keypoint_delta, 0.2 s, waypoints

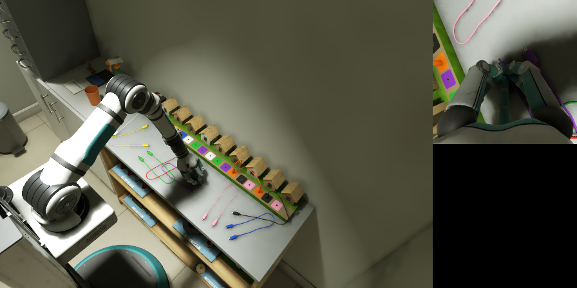R -21 1183 764, 46 82 -35, -66 58 49, 10, tips 0 -12 145, 11 -4 145, 9 10 145, -9 10 145, -12 -4 144. Base. Camera 1203, 4 77 64, 100 -6 0

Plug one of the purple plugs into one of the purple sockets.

R500500500493505505506493495t500502499i497501499m497498498r504497498l503501499 B500500500
